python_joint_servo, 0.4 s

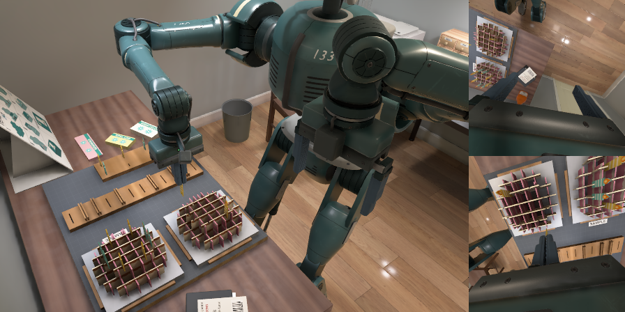R joints 93 30 -95 106 -88 86 -5, 420 -84 159, -1 -1 -100, 99 -16 -1, 2. L joints 133 57 -104 103 -62 106 -133, 395 283 383, 0 0 -100, 0 100 0, 110. Torso joints 391. Base. Camera 778 477 771, -53 -56 -64, -73 69 0
right.servo_j([1.618, 0.528, -1.655, 1.850, -1.542, 1.509, -0.092])
right.gripper.move(0.002)
left.servo_j([2.322, 1.002, -1.820, 1.801, -1.090, 1.858, -2.321])
left.gripper.move(0.110)
torso.move(0.391)
base.move(0.000, 0.000, 0.000)

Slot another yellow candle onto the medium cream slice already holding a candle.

right.servo_j([1.606, 0.263, -1.635, 1.678, -1.537, 1.515, 0.000])
right.gripper.move(0.000)
